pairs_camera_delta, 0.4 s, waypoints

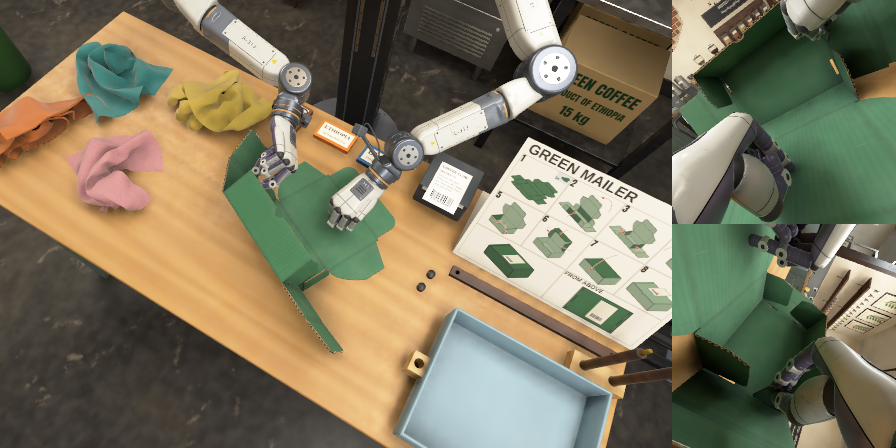R -168 -87 882, -76 65 4, 60 73 -32, 0, tips 15 40 123, 23 50 125, 9 52 124, -10 43 56, -22 42 51. L -6 -10 970, -35 54 76, 64 -45 62, 0, tips 21 -44 80, 17 -48 125, 6 -43 74, -10 -41 66, -22 -39 60. Base. Camera 884, 7 -43 -90

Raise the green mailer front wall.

R: position x=+16 y=-3 z=+18 rotation rx=-8.4 ry=-11.6 rz=+5.3 thumb thumb_x=+4 thumb_y=+31 thumb_z=-16 index index_x=-5 index_y=-18 index_z=-9 middle middle_x=-3 middle_y=-12 middle_z=-6 ring ring_x=+0 ring_y=+0 ring_z=+0 little little_x=+0 little_y=+0 little_z=+0 | L: position x=+1 y=+4 z=+7 rotation rx=+0.5 ry=+0.5 rz=-0.4 thumb thumb_x=+0 thumb_y=+0 thumb_z=+0 index index_x=+0 index_y=-1 index_z=+0 middle middle_x=+0 middle_y=+0 middle_z=+0 ring ring_x=+0 ring_y=+0 ring_z=+0 little little_x=+0 little_y=+0 little_z=+0 | base forward=+0 left=+0 turn_left=+0.0
